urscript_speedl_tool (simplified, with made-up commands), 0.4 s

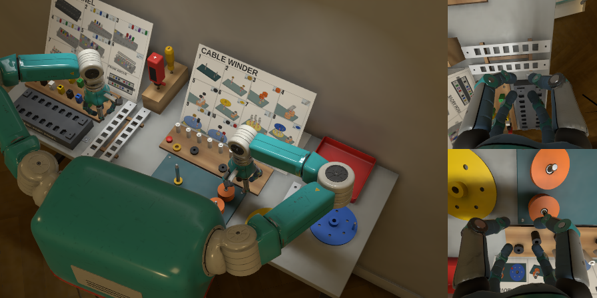R 67 1577 976, 0 100 -1, -26 1 96, 50, tips 0 -33 122, 31 0 122, 0 31 122, -31 0 122. L -372 1490 1178, 0 100 -1, 18 -1 -98, 28, tips 0 21 123, 21 0 123, 0 -21 123, -21 0 123. Base. Camera 1675, 1 82 57, 100 -1 0

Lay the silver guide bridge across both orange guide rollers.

right: speedl(in_tool([-0.217, -0.050, 0.042, 0.00, 0.00, 0.00]), a=5)
right: rq_move(144)
right: set_thumb([0.000, -0.005, 0.003])
right: set_index([0.010, 0.000, 0.003])
right: set_middle([0.000, 0.011, 0.003])
right: set_ring([-0.010, 0.000, 0.003])
left: speedl(in_tool([0.000, 0.000, 0.000, 0.00, 0.00, 0.00]), a=5)
left: rq_move(198)
left: set_thumb([0.000, 0.000, 0.000])
left: set_index([0.000, 0.000, 0.000])
left: set_middle([0.000, 0.000, 0.000])
left: set_ring([0.000, 0.000, 0.000])
set_base([0.000, 0.000, 0.000])
